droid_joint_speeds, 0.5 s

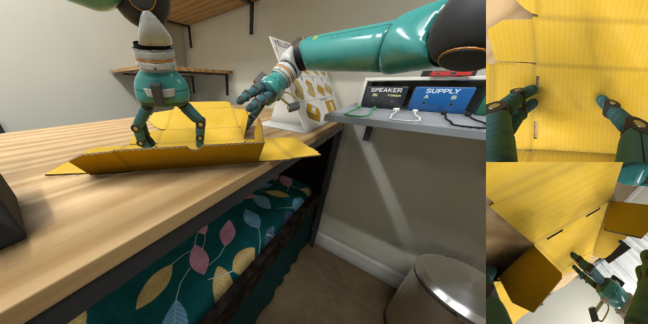R joints 91 34 -43 42 -70 94 40, 600 -56 890, -30 69 -66, -88 8 47, 126, tips 0 -102 126, 12 102 129, -12 101 129. L joints 111 50 -88 97 -100 74 -14, 565 96 861, 26 4 -96, 5 -100 -2, 89, tips 0 54 146, 12 -52 147, -12 -53 147. Torso joints 415. Base. Head -7 25. Camera 190 -11 979, 90 -11 -42, -12 -99 0

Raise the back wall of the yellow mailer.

[-0.18, 0.18, 0.03, 0.66, -0.01, -0.20, 0.33, 0.00, 0.000, 0.000, 0.000, 0.000, 0.000, 0.000, 0.000, 0.000, 0.000, 0.00, 0.00, 0.00, 0.01, 0.00, 0.00, 0.00, 0.22, 0.000, 0.003, 0.000, 0.000, 0.000, 0.000, 0.000, 0.000, 0.000, 0.000, 0.000, 0.000, 0.000, 0.00, 0.00]
